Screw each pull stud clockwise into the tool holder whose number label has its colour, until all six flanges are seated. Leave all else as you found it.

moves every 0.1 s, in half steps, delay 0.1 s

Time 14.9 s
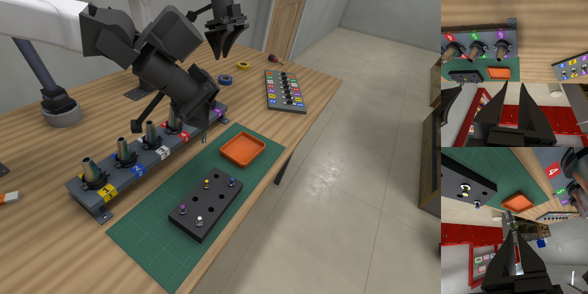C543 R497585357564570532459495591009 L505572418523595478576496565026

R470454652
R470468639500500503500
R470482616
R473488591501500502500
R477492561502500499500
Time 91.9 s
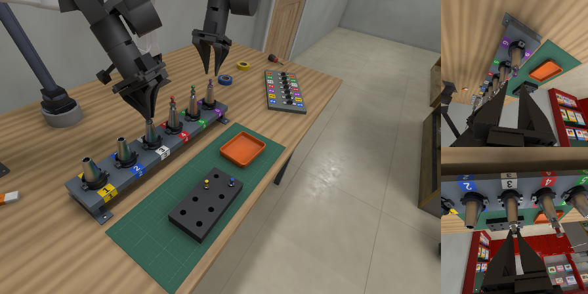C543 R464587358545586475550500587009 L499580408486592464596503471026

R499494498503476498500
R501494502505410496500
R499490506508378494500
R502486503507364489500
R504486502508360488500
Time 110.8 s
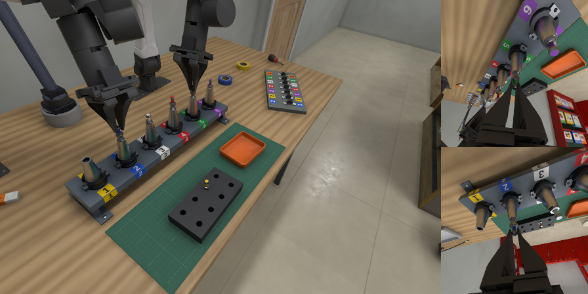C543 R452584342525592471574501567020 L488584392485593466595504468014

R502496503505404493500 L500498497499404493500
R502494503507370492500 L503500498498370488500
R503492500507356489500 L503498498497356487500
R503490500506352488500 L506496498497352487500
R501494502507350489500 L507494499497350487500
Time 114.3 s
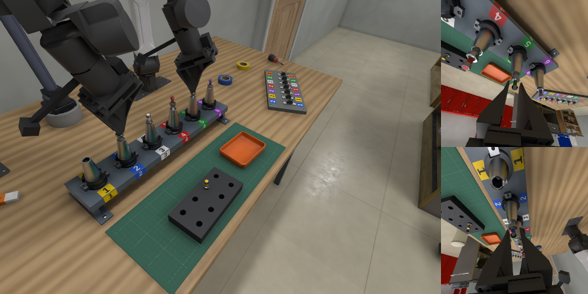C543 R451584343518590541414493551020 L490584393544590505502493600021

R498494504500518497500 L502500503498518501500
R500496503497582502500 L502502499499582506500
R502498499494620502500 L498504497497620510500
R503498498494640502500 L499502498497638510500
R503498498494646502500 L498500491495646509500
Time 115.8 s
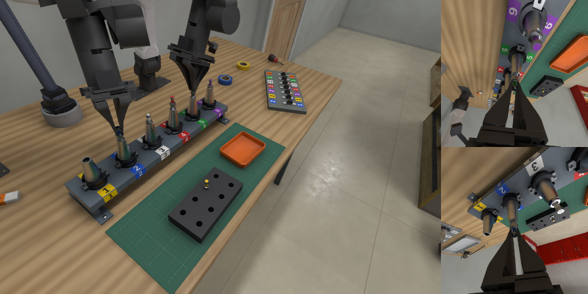C543 R452585342518592466587502550009 L487585393477593470586505449010

R503498498500462497511 L499496496499462498511
R503496498503420495500 L498496494501420494500
R503494500507380492500 L501496494500380490500
R500492500508362491500 L500496497498364488500
R503490500507356489500 L503496498497356487500
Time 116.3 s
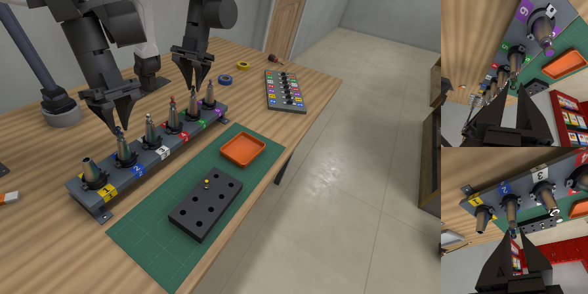C543 R452585342529593476564500577020 L488585392491593465598503483021

R504492502506352488500 L504498499497352487500
R504496505507352489500 L506496501497352487500
R502500503507352492500 L507496502499352486500
R501498504508354491500 L508494504499352486500
R499498506509356493500 L507494505499354486500
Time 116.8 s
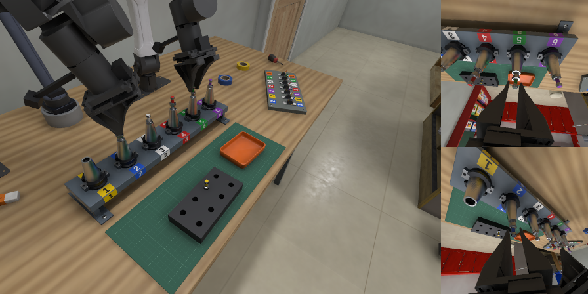C543 R452584343533591525452494587020 L489584393537592484552494585021

R502498506511364491500 L507492502499362486500
R502498503509386493479 L506494501500386487480
R501496504503450495500 L503498500499448493500
R501494504499520498500 L503502500498520501500
R498496501497584502500 L502504499499582506500
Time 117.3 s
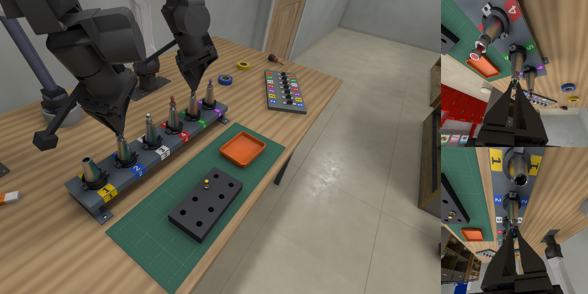C543 R452584344510589545405495530009 L490583394543589516478494597010

R502498499494620502500 L498506494497620510500
R503498498494640502500 L497504492497640510500
R502498496494646502500 L495504491497646510500
R502500496492648503500 L495502491496650511500
R501500494491650505500 L494500492497652512500
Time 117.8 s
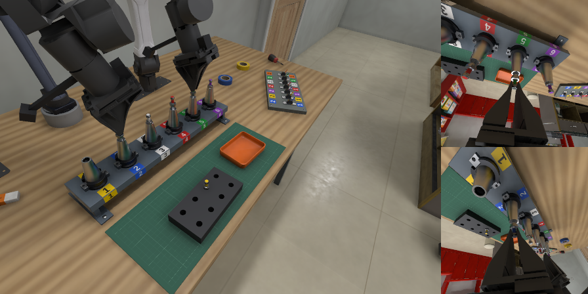C543 R452585343535591523455495589009 L490584393536592483553494585010

R501500494491650505500 L495498494496654511500
R499500493491650505500 L495498497496652511500
R498498494491648505500 L494496499496650514500
R498498494492632503511 L494496499496634511511
R499496496497560500500 L496498498497560505500
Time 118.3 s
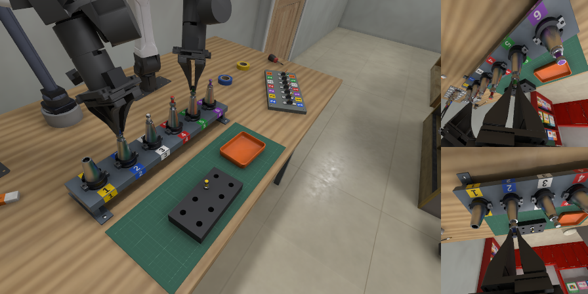C543 R452585342531593478559500581009 L488585392494593464599502488010

R500494497502474496500 L498500497498474497500
R503494500505404493500 L502500496499404493500
R502494503507368492500 L506500498500368490500
R503490500507356489500 L503498498498356488500
R503490500506352488500 L504496499497352487500
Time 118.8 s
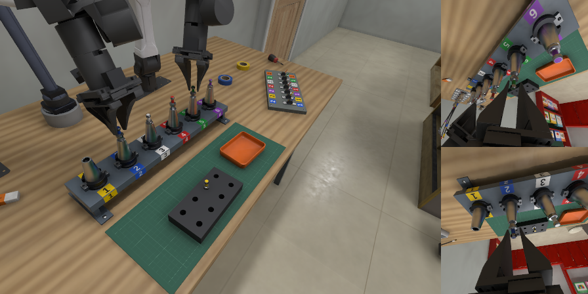C543 R452585342534593484547498588020 L488585392500593464600501502021

R502494503507352489500 L506494501499350486500
R499498506507350492500 L506492501499348486500
R499498506508352491500 L506492501499350486500
R501498504509356493500 L507492502499354486500
R505498503511366491500 L508494501499364486500
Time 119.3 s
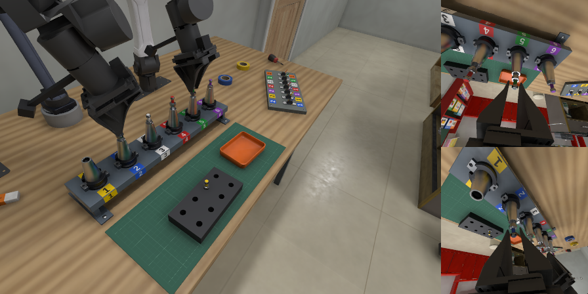C543 R451584343527591532434494575020 L489584393541591493531493595021

R504498505509386493480 L506494501500386487480
R501496504505448493500 L504498502499448493500
R498494507502518499500 L503500500498518501500
R501496504498582501500 L500504497498582507500
R503498500495620504500 L498506494497620510500
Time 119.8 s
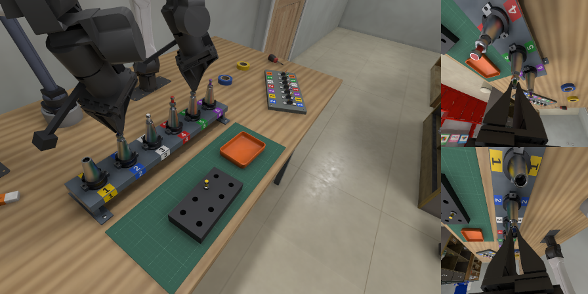C543 R452584344511589545406495533009 L490584394543589515481493598010

R504498499494638502500 L498504491496640511500
R505498496494646502500 L497504492496646511500
R505500496494648502500 L497502492496650511500
R505500496492648503500 L497500492496650511500
R503500495492648503500 L495498494496650511500
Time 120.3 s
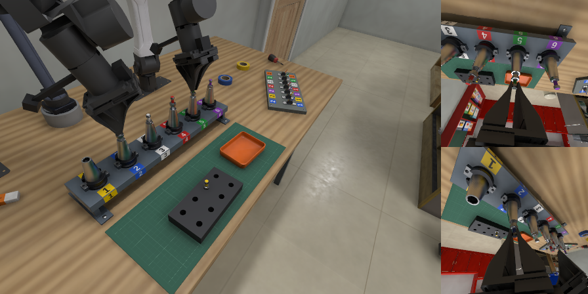C543 R452585343537592514476495597009 L489585393529593476572496570010

R502500493491648505500 L495498497496648511500
R501500494491648505500 L493498498496648511500
R499500493490634503511 L493498501496632511511
R499496493496560498500 L494500499497560505500
R501494494502474496500 L498500497499474498500
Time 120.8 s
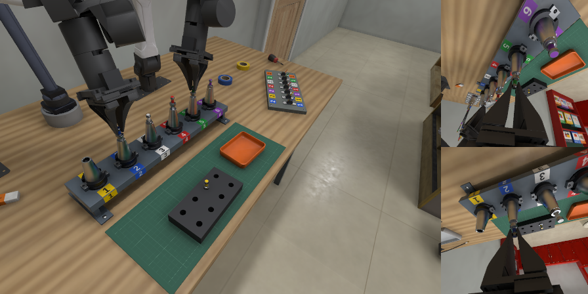C543 R452585342524593471574501567019 L488585392485593466595503468020

R503494500505404493500 L501500494499404493500
R502494503507368492500 L506500498500368490500
R501492502507354489500 L503498498498356488500
R504492502506352488500 L506496498497352487500
R502494503507352489500 L507496499499350486500
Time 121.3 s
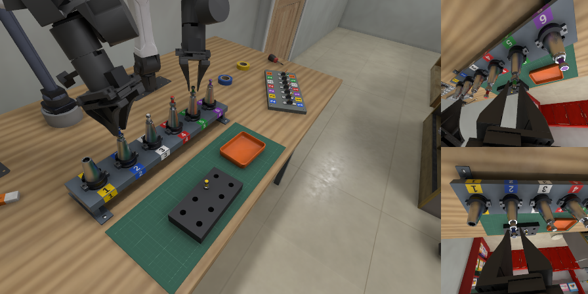C543 R452585342537593493527497596020 L488585392509593465597500524021

R501496504508352491500 L506494501499350486500
R501496504509354493500 L507494502499352486500
R501496504509356493500 L505494503499356486500
R505496506511366491500 L508494501499364486500
R504498505509386493480 L506494501500386487480
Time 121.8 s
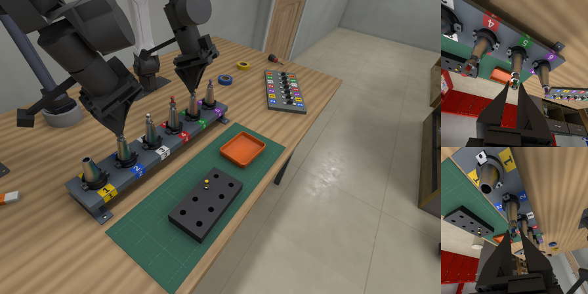C543 R451584343524590536426493567020 L489584393542591497521493597021

R501496504505448493500 L504496502499448493500
R499496506500518497500 L502498503498518501500
R501498502497582502500 L500502497498580507500
R503500498495620504500 L498502494497620510500
R503500498494640502500 L497502492496640511500
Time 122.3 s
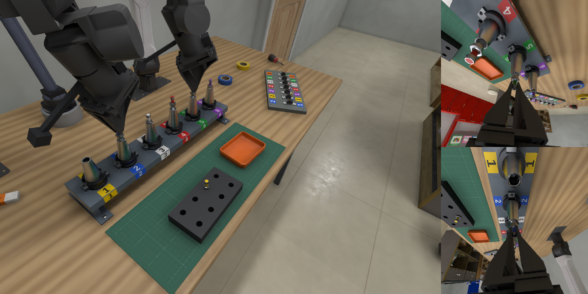C543 R452584344516589542411495546009 L490584394544590509495493600010

R505500496494646502500 L495502494496646511500
R503502495492648503500 L495500494496650511500
R503502495491648505500 L495498494496650511500
R501502494491648505500 L493496495496650511500
R501502494491650505500 L493496498494650512500
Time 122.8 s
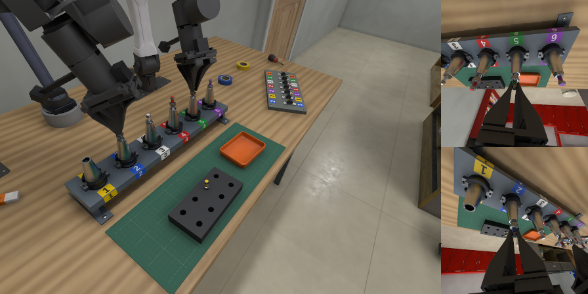C543 R452585343539592504498496600009 L489585392521593470585497552010

R498502494491646505500 L493496501496648514500
R498502494490638503500 L493496501494638512500
R498502494491598502500 L496496501496598508500
R499502496493552501500
R500502497496520501500 L500498500498518504500
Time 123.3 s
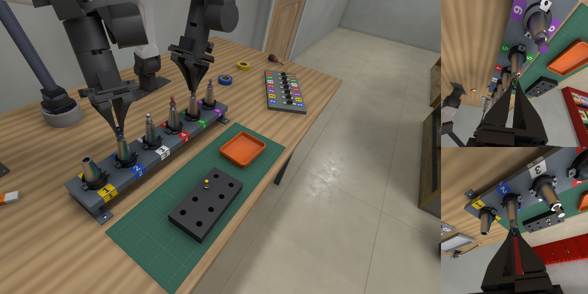C543 R452585342520592467583502555009 L487585392479592468589504454010

hold
hold
R503498498500462497511 L500498497499460498511
R503496498503420495500 L500498497501420494500
R503496500507382492500 L500498497500384490500
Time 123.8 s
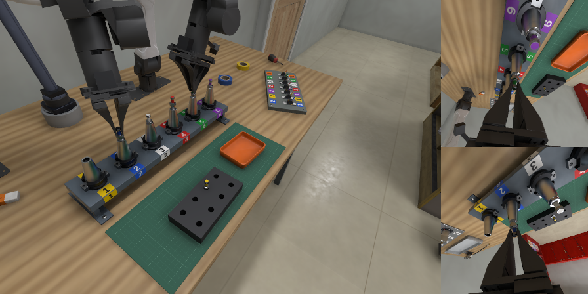C543 R452585341519592466585502552019 L487585392477592469587505451018

R503492500507364492500 L502498499500364487500
R504490499507354489500 L502496496497354487500
R504492502506350488500 L506496498497350487500
R502496503507352489500 L507496499497350487500
R501498504508352491500 L506496501500350487500
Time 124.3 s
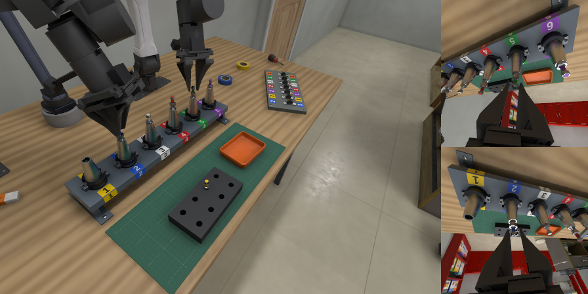C543 R452585342539592507494495600020 L489585392523593470584497555021

R501498504509354493500 L506494501499352486500
R501498504509354493500 L505494503499354486500
R504498505511364491500 L507494502499364486500
R502498506509384493480 L506494501500384487480
R501496504505450493500 L504498502499448493500
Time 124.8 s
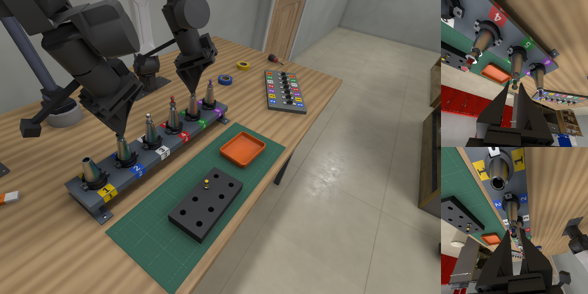C543 R452585343517589541414493551020 L489584393544590506501493600021

R499496506500520497500 L503500500498518501500
R500496503498584501500 L503504498499582506500
R502498499495620504500 L499504493497620510500
R503498498495638504500 L498504491496638511500
R505498496494646502500 L498504491496646511500
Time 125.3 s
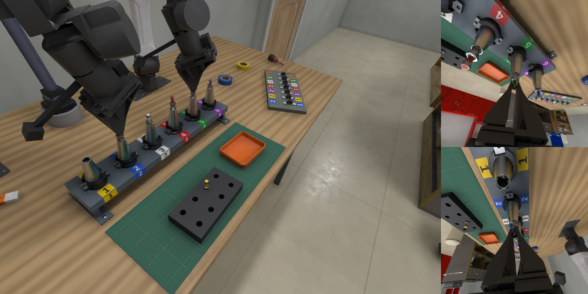C543 R452585343526590534429494570009 L490585393542591496524493597010

R505500496492648503500 L497502490496650511500
R503502495491650505500 L497500490494652512500
R503502495492650503500 L497498492493652511500
R501500494491650505500 L495496494494650512500
R499500493491648505500 L495496497494648512500
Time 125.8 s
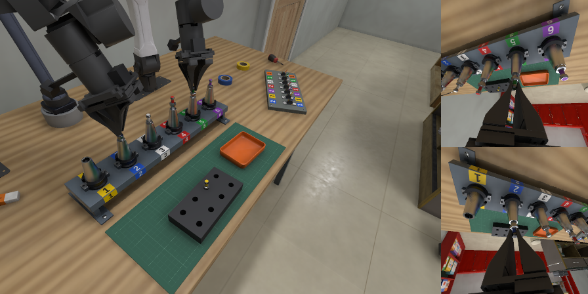C543 R452585342538592495520497598009 L489585393512593466595499532010

R498500494491632502511 L495496497494632512511
R499496493496558498500 L495498497497558505500
R502494496502474496500 L496500495498474497500
R504494499503404495500 L502500496499404493500
R502494503507368492500 L505500496498370488500
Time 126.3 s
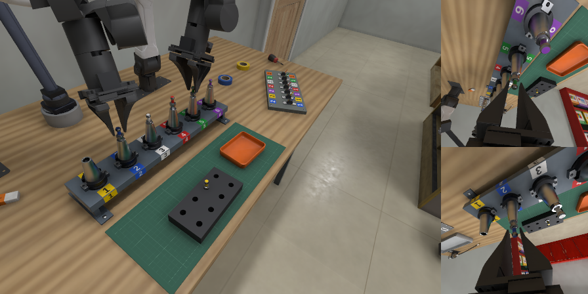C543 R452585342527593473571500571020 L488585392487593465596503473021

R503492500507356489500 L503498498498356488500
R503490500506352488500 L504496499497352487500
R502494503507350489500 L506494501497350487500
R501498504508352491500 L506492501499350486500
R501498504508352491500 L507492502499350486500
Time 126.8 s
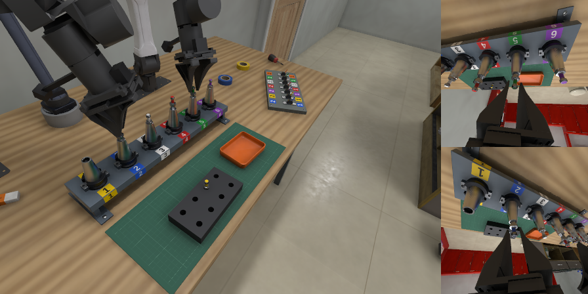C543 R452585342538592511483495598020 L489585392526593473577496563021

R501498504509356493500 L507492502499354486500
R504498505509364493500 L507494499499364486500
R504498505509386493480 L504496502500384487480
R501496504506448495500 L502498503501446494500
R501494504500520497500 L502500503498518501500
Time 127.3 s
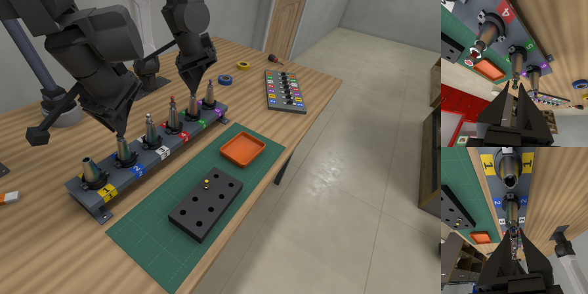C543 R452585343512589544407494536012 L490584393544589513485494599014

R501496504498582501500 L500504497499582506500
R504498499494620502500 L499504493497620510500
R506498498494640502500 L498504491497640510500
R505498496494646502500 L498502491496648511500
R505500496494648502500 L497500492496648511500
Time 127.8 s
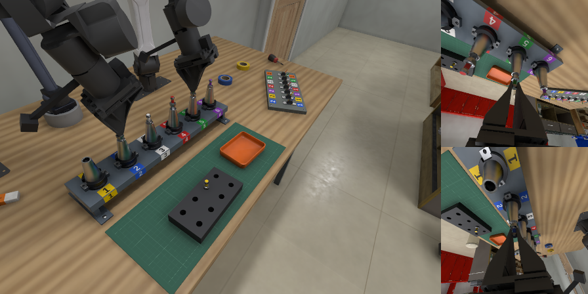C543 R452585343529591531437494577009 L490585393540591491535493594010

R503500495492648503500 L497498492496650511500
R503500495490648503500 L495498494493650511500
R502500493491648505500 L495498497494650512500
R499498493491648505500 L493496498494648512500
R499498493491632502511 L494496499496632511511
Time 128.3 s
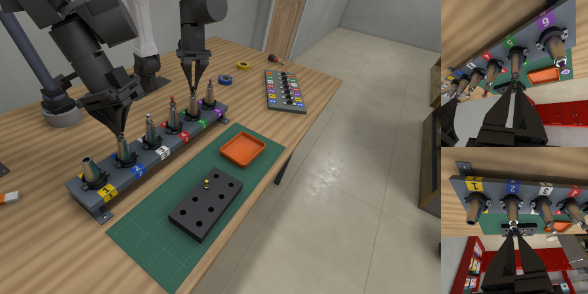C543 R452586342535593486541499591009 L488585392503593464600501510010

R501496494494558499500 L496496498497558505500
R502494496502474496500 L498498497499474498500
R503494500505406493500 L502500496499406493500
R501494504507370492500 L506500498498370488500
R501492502507354489500 L503498498497356487500
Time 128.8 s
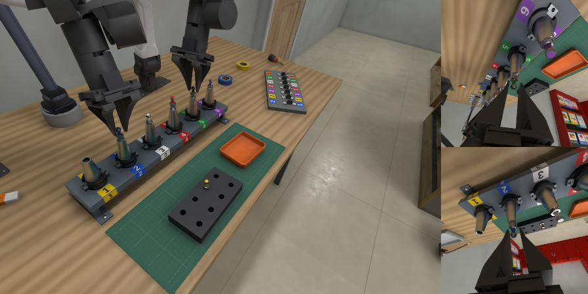C543 R452586342529593476564500577020 L488586392491593464598503482021

R504492502506350488500 L505496496497350487500
R502494503507352489500 L506494498497350487500
R501498504507352492500 L506494501500350487500
R501498504508352491500 L505492503499350486500
R500496503511356491500 L505492503499354486500
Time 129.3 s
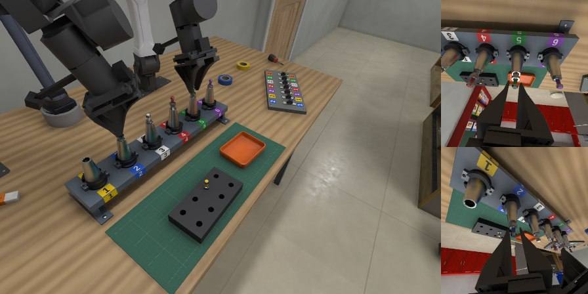C543 R452585343535591520462494592020 L489585392534592480561495579021

R504496505511364491500 L507492499499364486500
R502496503509384493479 L506494501500384487480
R501496504503448495500 L504498502499448493500
R498496507502520499500 L502500503498518501500
R502496503497582502500 L500504497498582507500
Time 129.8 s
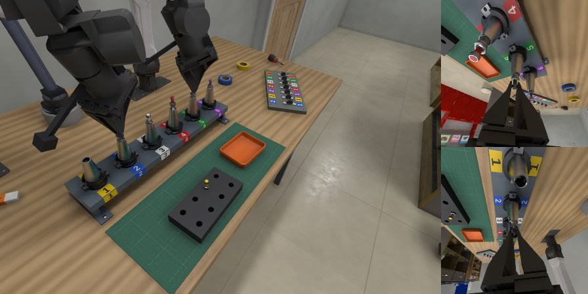C543 R452585343510589545404496529009 L490584394543589516477494597010

R504498499495620504500 L499504493497620510500
R504498499494638502500 L498504491497640510500
R506498498494646502500 L497504492496646511500
R505500496492650503500 L497502492496650511500
R505502496492650503500 L497498492496650511500
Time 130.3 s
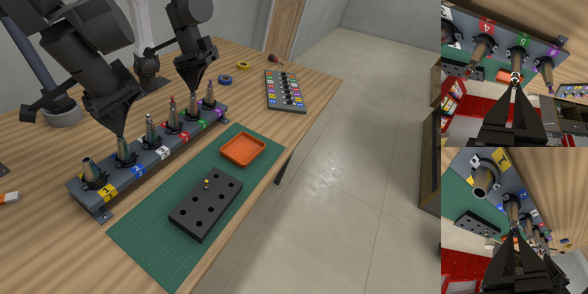C543 R452585343534591523455494589009 L490585393536592483554494584010

R505502496491648502500 L495498494496650511500
R502500496490648503500 L493496495494650512500
R502500496491648505500 L493496498496650514500
R501500494490638503500 L494496499494638512500
R502500496491598502500 L497496500495598509500
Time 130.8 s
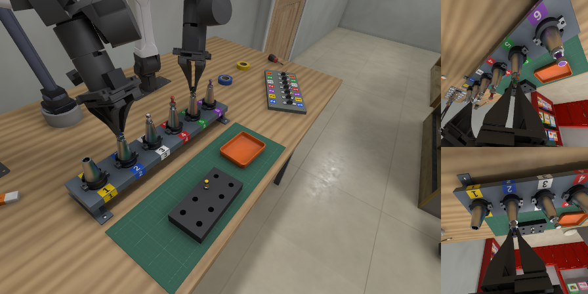C543 R452586342527593474568501574009 L488585392489593465597503477010

R502500496493552501500 L499498498
R503500498
hold
R503500498496494498511 L500498497500494503511
R505498496500462497500 L500500497499462498500
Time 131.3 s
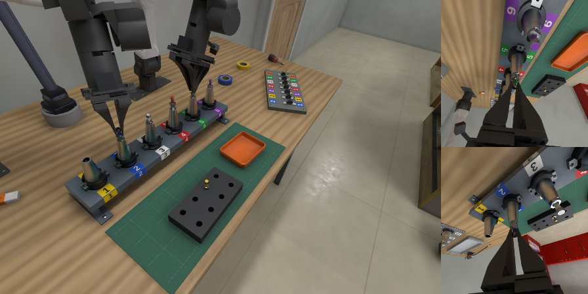C543 R452585342516592466588502548009 L487585393476592469585505448010

R506496498505422493500 L502502496501422494500
R501494502507384492500 L503502498500384490500
R503490500507362489500 L503498498500364487500
R504490499506354488500 L503496498497356487500
R503492500506352488500 L506496498497352487500
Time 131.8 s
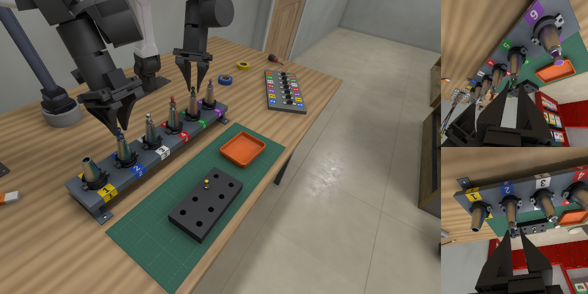C543 R452585342536593488537498593020 L488586392505593464599500514021

R501496502508352491500 L506496501497350487500
R501500504508354494500 L506494501500352487500
R502498503508356491500 L506494501499354486500
R501498504509356493500 L507494502499356486500
R505498503511366491500 L507494502499364486500
